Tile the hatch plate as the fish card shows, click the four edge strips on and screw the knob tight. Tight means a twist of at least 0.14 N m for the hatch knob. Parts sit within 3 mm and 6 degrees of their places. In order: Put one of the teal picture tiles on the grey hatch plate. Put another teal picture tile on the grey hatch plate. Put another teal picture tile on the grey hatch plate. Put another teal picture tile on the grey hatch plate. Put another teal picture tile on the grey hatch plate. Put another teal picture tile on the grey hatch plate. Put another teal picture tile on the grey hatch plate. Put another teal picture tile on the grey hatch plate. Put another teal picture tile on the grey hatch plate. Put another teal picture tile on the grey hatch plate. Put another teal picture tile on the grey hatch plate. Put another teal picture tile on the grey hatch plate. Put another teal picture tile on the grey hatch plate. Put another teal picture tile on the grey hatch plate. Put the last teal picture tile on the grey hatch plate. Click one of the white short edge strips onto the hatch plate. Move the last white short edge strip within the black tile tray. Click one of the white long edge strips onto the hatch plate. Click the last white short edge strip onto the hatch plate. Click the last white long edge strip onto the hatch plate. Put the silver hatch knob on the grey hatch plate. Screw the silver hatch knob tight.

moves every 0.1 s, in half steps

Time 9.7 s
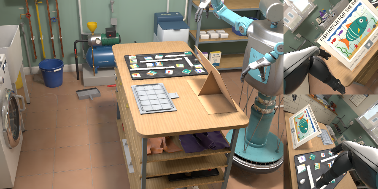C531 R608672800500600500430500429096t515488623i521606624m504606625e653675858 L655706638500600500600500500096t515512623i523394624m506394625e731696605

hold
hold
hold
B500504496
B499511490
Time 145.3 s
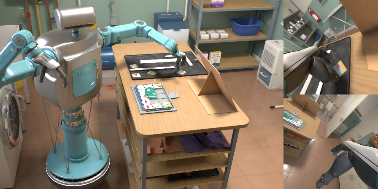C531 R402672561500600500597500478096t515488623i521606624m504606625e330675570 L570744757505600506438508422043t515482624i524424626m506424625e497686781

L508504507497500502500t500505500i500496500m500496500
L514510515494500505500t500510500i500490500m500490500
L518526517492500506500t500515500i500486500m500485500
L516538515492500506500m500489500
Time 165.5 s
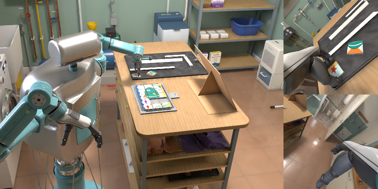C531 R450672458500600500600500504096t515488623i521606624m504606625e378675447 L494752746501600500520500402064t515493624i524413626m507414625e430682707

L487510502501490502500
hold
hold
hold
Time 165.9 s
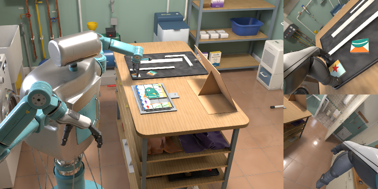C531 R450672458500600500600500504096t515488623i521606624m504606625e378675447 L492753746500600500524500403064t515493624i524413626m507414625e430682707

L500516503
L499530506500498500500
L499526506
L500514503
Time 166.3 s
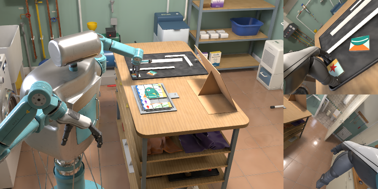C531 R450672458500600500600500504096t515488623i521606624m504606625e378675447 L492758747500600500525500403063t515492624i524413626m507414625e432683707

hold
L500504500
L500504503
L498504504
L498504504
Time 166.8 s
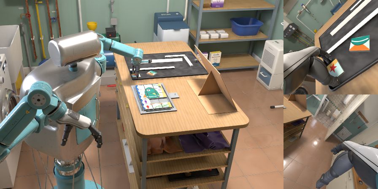C531 R450672458500600500600500504096t515488623i521606624m504606625e378675447 L492758747500600500525500403064t515493624i524414626m507415625e432683707

L499504506t501500500i500500499m499498500
L498502504
Lm500498501
L500500497m500498501
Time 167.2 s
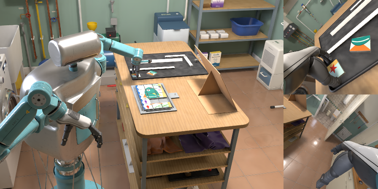C531 R450672458500600500600500504096t515488623i521606624m504606625e378675447 L492758748500600500525500403065t515494624i524414625m506414625e432683707

L501500494i500500501
Lt500499500
hold
L500502500
Lm500501500
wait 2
L502506499t500494500i500504500m500506500
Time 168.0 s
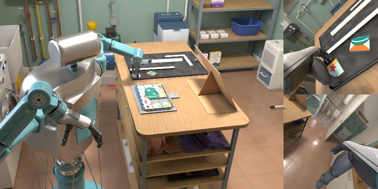C531 R450672458500600500600500504096t515488623i521606624m504606625e378675447 L492757747500600501525501403065t516493624i524414626m506412626e432682707

L500508497t500489500i500510500m500511500
L500508497497502500500t500497500i500500499m500502500
Lt500492500i500501500m500503500
Lt500488499i499504499m500504499
